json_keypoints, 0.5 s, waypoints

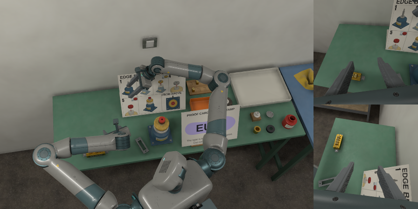R 671 -144 330, 22 52 -82, 92 -39 0, 64. L 525 59 302, 65 -7 -76, -11 -99 0, 64. Base. Camera -194 318 1878, 40 -30 -87, -54 -84 4
{"right": {"points": [643.7, -206.5, 428.6, 632.0, -127.3, 329.9, 709.3, -160.0, 330.2]}, "left": {"points": [447.4, 67.4, 393.3, 520.7, 17.4, 302.3, 529.8, 100.8, 302.5]}, "base": [0.0, 0.0, 0.000]}

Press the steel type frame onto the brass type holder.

{"right": {"points": [654.4, -249.1, 428.6, 642.6, -169.9, 329.9, 719.9, -202.6, 330.1]}, "left": {"points": [410.9, -27.4, 304.1, 483.3, -77.4, 212.4, 492.3, 6.0, 212.4]}, "base": [-0.1, 0.0, 0.001]}
